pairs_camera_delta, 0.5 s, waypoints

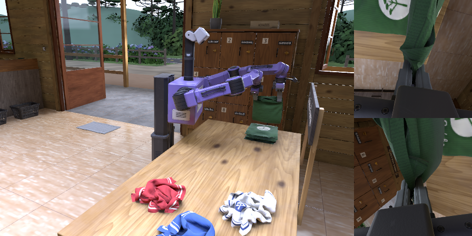R 553 -144 1740, 25 59 77, -35 79 -50, 10. L 695 -126 1680, 11 91 41, 41 -41 81, 9. Base. Camera 1414, 2 -96 -29

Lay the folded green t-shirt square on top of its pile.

R: position x=-52 y=+156 z=-59 rotation rx=-11.2 ry=-1.9 rz=+5.2 grip=-4 | L: position x=-52 y=+159 z=-60 rotation rx=+1.6 ry=-0.9 rz=+3.5 grip=-4 | base forward=+0 left=+0 turn_left=+0.0
